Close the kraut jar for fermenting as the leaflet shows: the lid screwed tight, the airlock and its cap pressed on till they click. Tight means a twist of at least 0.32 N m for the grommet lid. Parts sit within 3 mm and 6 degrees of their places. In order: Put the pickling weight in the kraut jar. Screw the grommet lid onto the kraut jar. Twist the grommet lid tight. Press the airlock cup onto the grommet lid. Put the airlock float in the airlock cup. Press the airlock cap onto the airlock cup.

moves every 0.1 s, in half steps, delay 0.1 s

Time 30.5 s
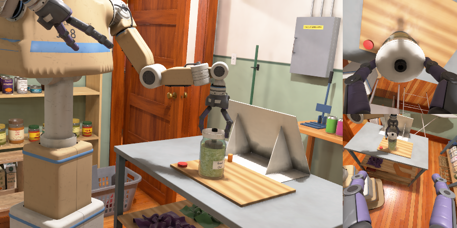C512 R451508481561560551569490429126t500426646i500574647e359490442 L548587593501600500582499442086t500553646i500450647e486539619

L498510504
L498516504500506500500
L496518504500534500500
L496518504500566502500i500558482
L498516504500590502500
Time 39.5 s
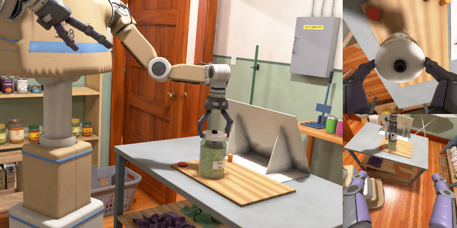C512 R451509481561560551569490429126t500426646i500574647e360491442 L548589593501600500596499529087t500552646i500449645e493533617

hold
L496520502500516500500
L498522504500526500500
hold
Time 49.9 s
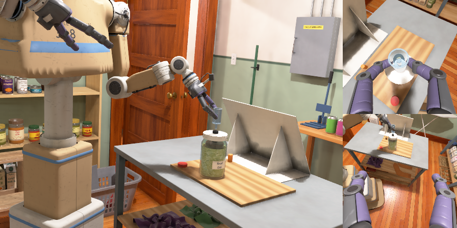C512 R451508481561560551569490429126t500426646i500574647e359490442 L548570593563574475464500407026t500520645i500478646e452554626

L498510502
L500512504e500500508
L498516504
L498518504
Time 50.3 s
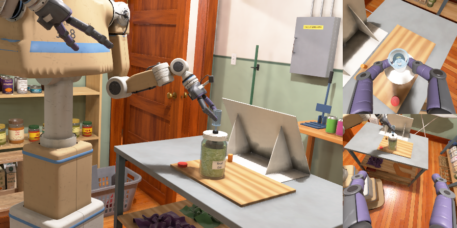C512 R451508481561560551570490429126t500426646i500574647e359490442 L548573593563574476464501407026t500520645i500478646e452554629

L498520502
L498522502
L500522504
L500518504
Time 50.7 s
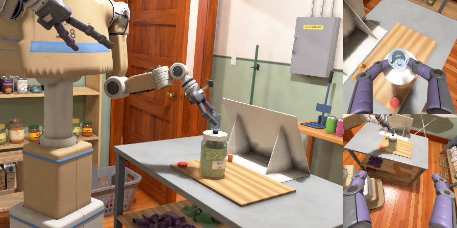C512 R451509481561560551569490429126t500426646i500574647e359490442 L548577593563574476464501407026t500520645i500478646e449554627

L498518504
L500522504
L500522504
hold
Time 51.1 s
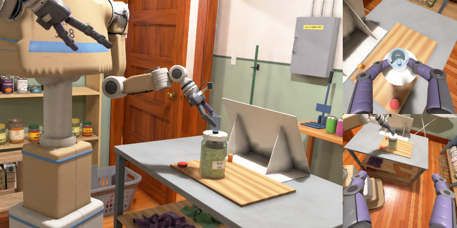C512 R450508481561560551569490429126t500426646i500574647e360491442 L548578593564573476464501407026t500520645i500478646e449554626

hold
L498508504
L498498504
L500494504
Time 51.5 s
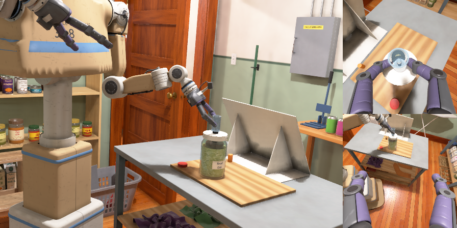C512 R451509481561560551569490429126t500426646i500574647e360491442 L548578593564573476464501407026t500520645i500478646e449554626

L498492504
hold
hold
hold
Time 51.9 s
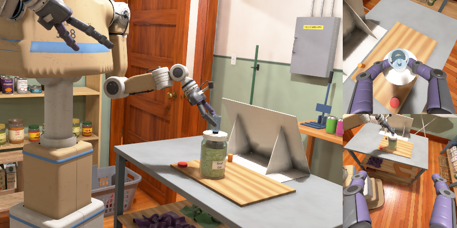C512 R451509481561560551569490429126t500426646i500574647e359490442 L548577593563574476464501407026t500520645i500478646e449554627

hold
Lt500482493i500527489
Lt500499500i500501500
Lt500502500i500498500
Lt500504500i500496500
Lt500508500i500493500
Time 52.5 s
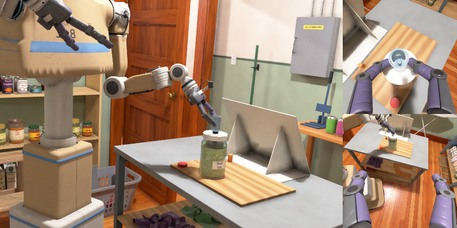C512 R451508481561560551569490429126t500426646i500574647e359490442 L548577593563574476464501407031t500523646i500475647e449554627

Lt500509500i500493500
Lt500506500i500495500
Li500498500
hold
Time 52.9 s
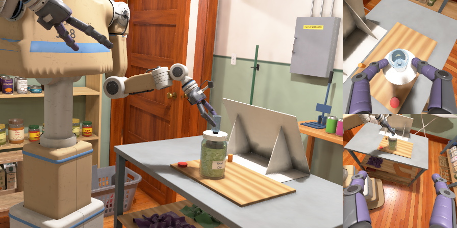C512 R451508481561560551569490429126t500426646i500574647e359490442 L548577593563574476464500407046t500531646i500469647e449554627

hold
L486482510502502500500t500498500i500504499
L474468518504502498500t500494499i500510498
L470464534510506496500t500498500i500505499
L474472552518508494500t500500501i500498501
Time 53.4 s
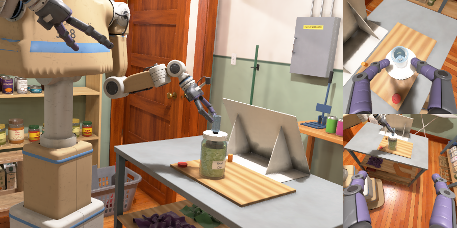C512 R451508481561560551570490429126t500426646i500574647e359490442 L544572596564574478462505408036t500528645i500475645e449555633

L487490574522508492500
L507510590520506494500i500496501
L523534586510494498500
L535552572496482502500
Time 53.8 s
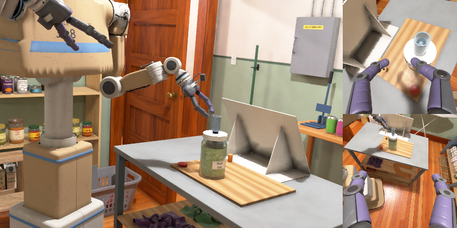C512 R451508482561560551569490429126t500426646i500574647e359490442 L544573613566574485460517410042t500530646i500471647e443554628

L543560562488474502500
L544564554482470502500
L548566554480466500500e534498492
L548566548480468500500
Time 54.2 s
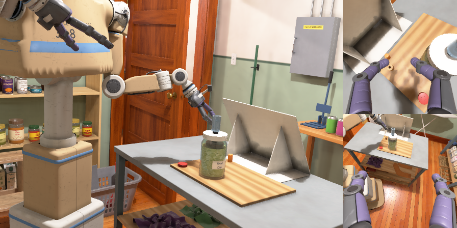C512 R451509481561560551569490429126t500426646i500574647e359490442 L554587624567573490479506402042t500530646i500471647e448553617

L552572546488472498500
L554574544494478498500
L550574540498482498500
L542566532500486498500
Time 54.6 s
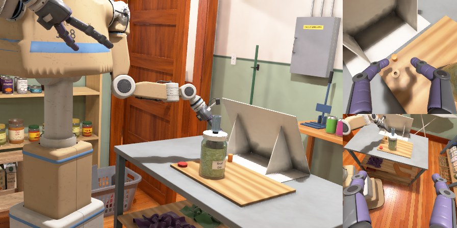C512 R451508481561560551569490429126t500426646i500574647e359490442 L565602633569572497495500400042t500530646i500471647e458552621

L528552520500490498500
L518538508500492498500
L508520502
L502504502
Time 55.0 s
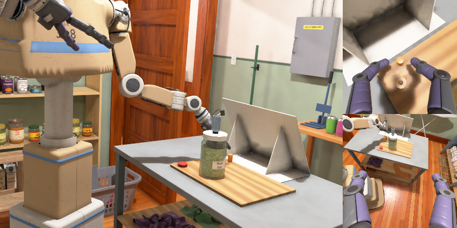C512 R451508481561560551569490429126t500426646i500574647e359490442 L570611635570572501501500400042t500530646i500471647e464551623

hold
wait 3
L500500500
hold
hold
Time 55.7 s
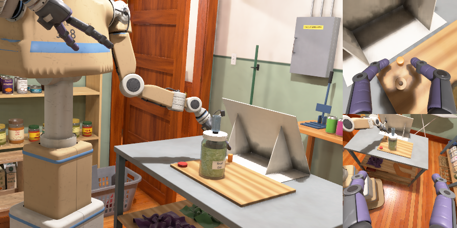C512 R451508481561560551569490429126t500426646i500574647e359490442 L569611635570572501501500400042t500530646i500471647e464551623

hold
L504510502t500497499i500504499
L508522502t500493498i500509498
L508526502t500497499i500503499
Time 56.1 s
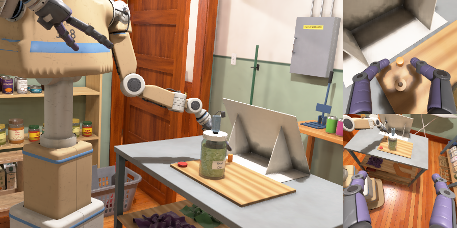C512 R451508481561560551569490429126t500426646i500574647e359490442 L570614635570572501501500400037t500527646i500474646e466551623

L508522502t500501501i500499501
L506520502498498498500t500503501
L506520502i500497501
L506518502500500500500t500501500
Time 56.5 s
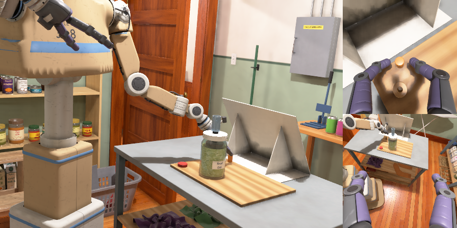C512 R451508481561560551569490429126t500426646i500574647e359490442 L572619635570571501502500400038t500528646i500473647e469550625

L506516502
L502510502
hold
hold
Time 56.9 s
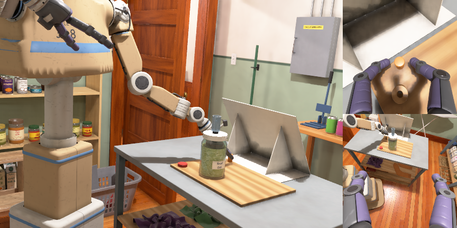C512 R451508481561560551569490429126t500426646i500574647e359490442 L573622635570571501501500400039t500528646i500472647e472549626

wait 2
Lt500488500i500512500
hold
Lt500491500i500509500
Lt500496499i500507498
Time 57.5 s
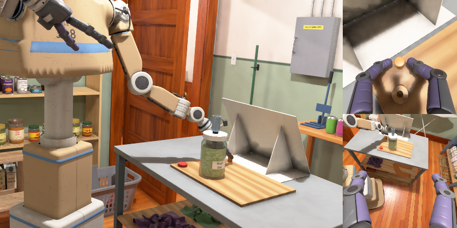C512 R451508481561560551569490429126t500426646i500574647e359490442 L573621635570571501501500400020t500518646i500481647e472549626

Lt500493497i500511496
Lt500491497i500514495
L498486500t500491497i500512496
L498464498500502500500
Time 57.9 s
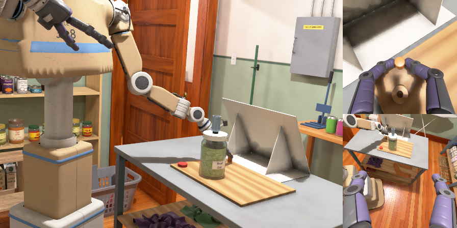C512 R451508481561560551569490429126t500426646i500574647e359490442 L573621635570571501501500400016t500516646i500484646e471549626

L492440492500506500500
L484422480500510500500
L478408470500512500500
L476402466500514502500
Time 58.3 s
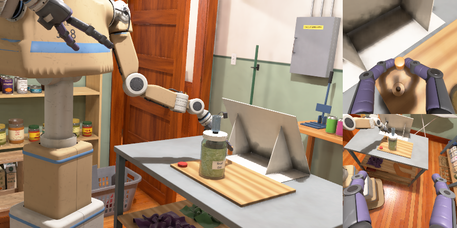C512 R451508481561560551570490429126t500426646i500574647e359490442 L571608632570571498496500400016t500516646i500484646e464551621

L476398462500514502500
L474398460498516500500
L474400458500516500500
L472404456504518500500e490502500
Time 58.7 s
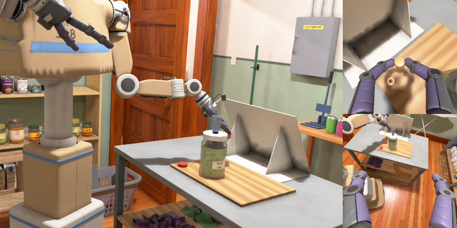C512 R451509481561560551570490429126t500426646i500574647e359490442 L566587623569572490486500401016t500516646i500484646e458551616

L470410454508520498500e494504516
L468416452510524498500e500506532
L464424444506520500500e504506536
L459434434496512502500
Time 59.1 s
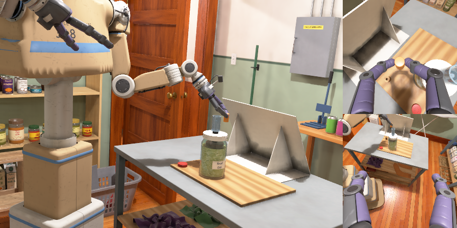C512 R451508481561560551570490429126t500426646i500574647e359490442 L560569613568572485472506404016t500516646i500484646e457553622

L455444426488508502500
L457460430490508502500
L464480442494508502500
L476504462496506502500
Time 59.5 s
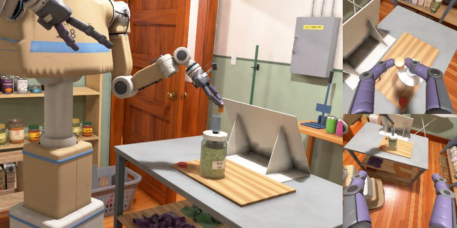C512 R451509481561560551570490429126t500426646i500574647e359490442 L551559597566571477466501406016t500516646i500484646e458553631

L486512480
L494508492498502500500
hold
hold
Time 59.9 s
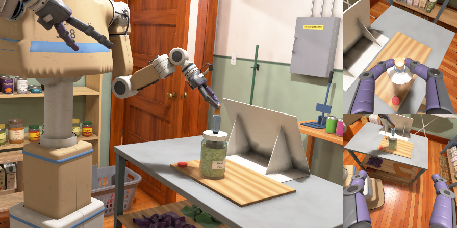C512 R451508481561560551570490429126t500426646i500574647e359490442 L548561593565571475464500407016t500516646i500484646e457554631

hold
hold
hold
L498496506
hold
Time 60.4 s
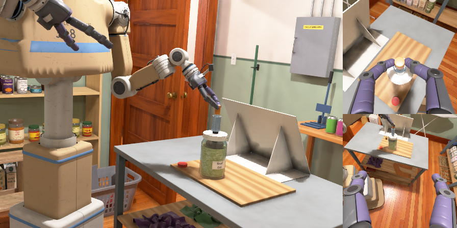C512 R451508481561560551569490429126t500426646i500574647e359490442 L548561593565571474464500407016t500516646i500484646e456554630

hold
hold
L500504504
L500510504502500500500
